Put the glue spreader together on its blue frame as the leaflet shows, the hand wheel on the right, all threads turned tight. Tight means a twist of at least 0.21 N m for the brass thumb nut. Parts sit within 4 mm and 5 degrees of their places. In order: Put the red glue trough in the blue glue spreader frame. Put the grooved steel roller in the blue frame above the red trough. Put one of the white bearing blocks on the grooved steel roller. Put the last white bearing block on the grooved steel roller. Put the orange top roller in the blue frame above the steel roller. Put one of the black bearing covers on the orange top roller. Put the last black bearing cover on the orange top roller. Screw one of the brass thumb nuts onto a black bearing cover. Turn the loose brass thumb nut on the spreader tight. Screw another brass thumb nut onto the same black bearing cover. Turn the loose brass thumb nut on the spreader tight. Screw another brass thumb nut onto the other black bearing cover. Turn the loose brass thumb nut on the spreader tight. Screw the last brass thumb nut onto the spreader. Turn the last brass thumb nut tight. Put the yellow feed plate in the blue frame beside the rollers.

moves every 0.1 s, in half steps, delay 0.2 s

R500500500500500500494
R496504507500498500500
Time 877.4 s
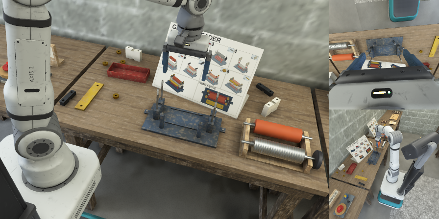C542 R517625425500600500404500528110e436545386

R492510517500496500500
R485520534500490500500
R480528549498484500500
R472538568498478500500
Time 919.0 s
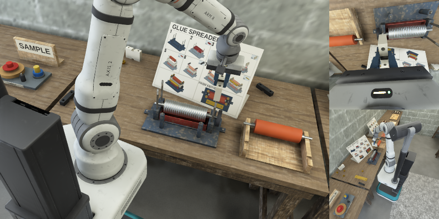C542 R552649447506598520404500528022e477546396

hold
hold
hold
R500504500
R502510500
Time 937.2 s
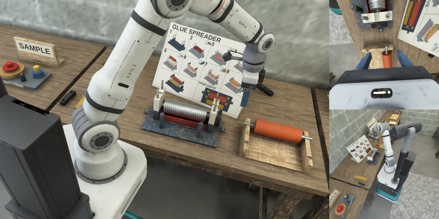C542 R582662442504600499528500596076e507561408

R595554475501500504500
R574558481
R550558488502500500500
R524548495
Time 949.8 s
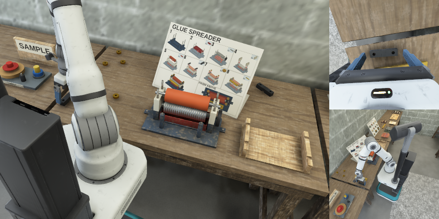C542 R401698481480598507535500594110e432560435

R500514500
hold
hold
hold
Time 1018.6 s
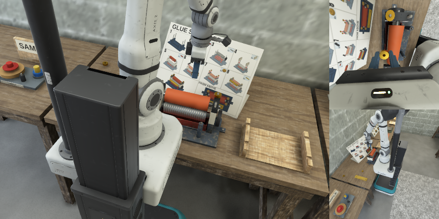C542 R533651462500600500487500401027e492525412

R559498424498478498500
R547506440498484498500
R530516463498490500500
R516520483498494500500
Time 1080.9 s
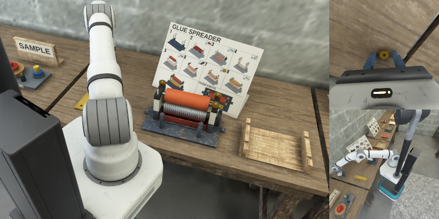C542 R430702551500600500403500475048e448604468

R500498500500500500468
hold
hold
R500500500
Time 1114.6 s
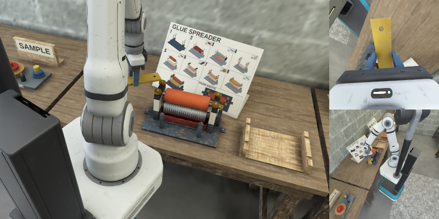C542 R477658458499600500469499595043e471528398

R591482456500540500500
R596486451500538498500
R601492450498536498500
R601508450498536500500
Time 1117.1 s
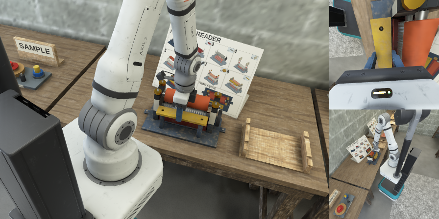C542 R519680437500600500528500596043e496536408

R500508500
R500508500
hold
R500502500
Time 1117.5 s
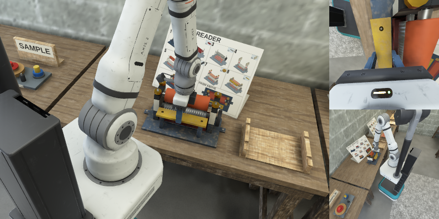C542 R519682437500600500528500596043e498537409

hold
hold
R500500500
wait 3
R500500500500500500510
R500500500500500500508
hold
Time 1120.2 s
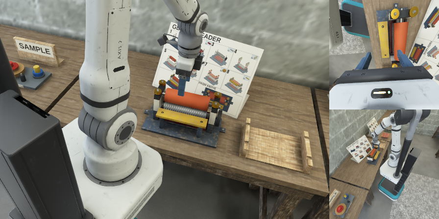C542 R519645437499600499528501596085e476525382

hold
hold
hold
hold
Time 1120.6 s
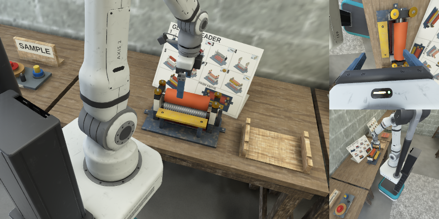C542 R519645437500600500528500596109e475525382

hold
hold
R500502500
hold
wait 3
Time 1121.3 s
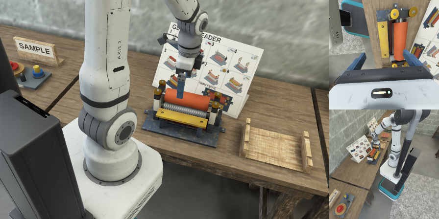C542 R519645437500600500528500596109e476525382

hold
hold
hold
hold
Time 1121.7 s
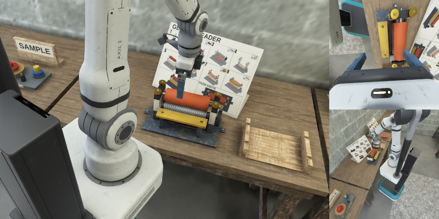C542 R519645437500600500528500596109e476525382

hold
hold
hold
hold
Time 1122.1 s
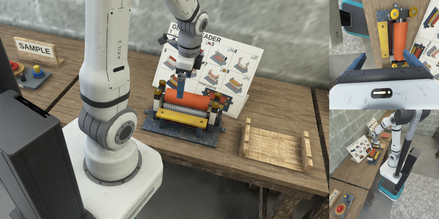C542 R519645437500600500528500596109e476525382

done
